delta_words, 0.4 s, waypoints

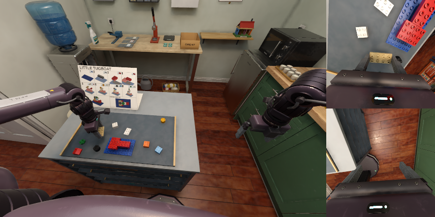R 391 464 247, 0 100 0, 99 0 -16, 110. L -362 588 352, -1 100 0, 23 1 -97, 63. Base. Camera 670, 0 75 67, 100 0 0

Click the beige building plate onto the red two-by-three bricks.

R right 0 tipaway 0 L right 69 up 1 near 50 cw 17 close 10 B500500500
